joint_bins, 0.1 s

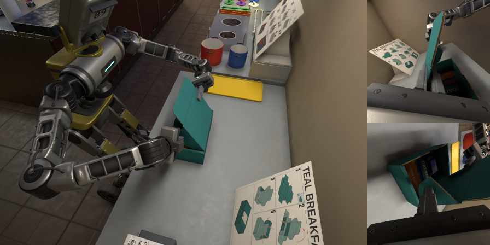R joints 77 67 -72 100 125 -62 28, 467 -192 143, 15 76 -63, -2 64 77, 0. L joints 52 37 -49 95 129 -47 81, 484 4 177, 7 -99 -8, -82 -1 -57, 9. Torso joints 316. Base. Camera 606 -637 753, -18 64 -74, 96 27 0

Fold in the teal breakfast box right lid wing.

125 130 127 131 128 131 126 0 122 130 129 134 125 132 116 14 128 128 128 128
